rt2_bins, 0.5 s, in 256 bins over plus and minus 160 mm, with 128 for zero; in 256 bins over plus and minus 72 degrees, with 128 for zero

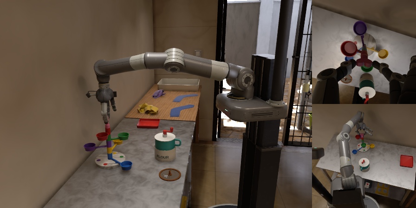R 786 -123 283, 0 1 -100, -13 -99 -1, 45, tips 0 -35 176, 30 125 157, 0 34 178, -30 121 160. Base. Camera 708 1321 802, -13 -94 -30, -99 15 -2

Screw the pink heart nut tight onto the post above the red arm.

0 128 128 124 128 129 65 211 128 144 123 128 118 136 128 104 119 128 116 138 128 128 128
